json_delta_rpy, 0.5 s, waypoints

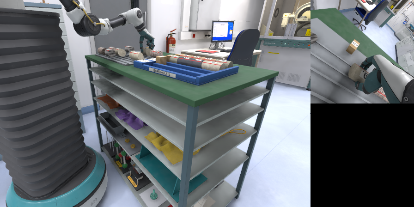R 581 -316 926, -8 4 -100, 92 -39 -9, 42, tips 16 19 124, 23 76 125, 6 76 125, -10 40 62, -21 39 56. Base. Camera -421 -917 1060, 81 42 -41, 47 -88 1

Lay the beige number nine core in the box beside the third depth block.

{"arm": {"position": {"x": -23.3, "y": -34.6, "z": 72.6}, "rotation": {"roll": 0.4, "pitch": 0.4, "yaw": 19.8}, "grip": 0.26, "thumb": {"thumb_x": 2.7, "thumb_y": 33.6, "thumb_z": -10.8}, "index": {"index_x": -1.2, "index_y": -20.1, "index_z": -4.0}, "middle": {"middle_x": -0.3, "middle_y": -18.9, "middle_z": -6.0}, "ring": {"ring_x": 0.1, "ring_y": 0.8, "ring_z": -5.2}, "little": {"little_x": -0.2, "little_y": 0.6, "little_z": -2.9}}, "base": {"forward": -0.1, "left": -0.2, "turn_left": 0.0}}
